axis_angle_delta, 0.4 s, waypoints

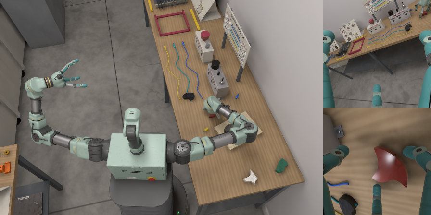R 477 -434 32, 38 -19 -90, -75 51 -42, 99, tips 0 -60 147, 49 29 147, -49 28 147. L 447 363 435, 51 -82 -25, -86 -51 -7, 142, tips 0 82 147, 71 -41 147, -71 -41 147. Base. Camera -457 -197 1575, 52 7 -85, 5 -100 -5

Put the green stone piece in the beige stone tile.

right position: -0.6 0.2 1.5; rotation: -0.31 -0.95 0.00 0.4; gripper: 9.5; thumb: 0.0 0.4 0.0; index: -0.1 -0.1 -0.1; middle: 0.1 0.0 -0.1
left position: 0.0 0.0 0.0; rotation: -0.19 -0.97 -0.11 0.1
base: 0.0 0.0 0.0
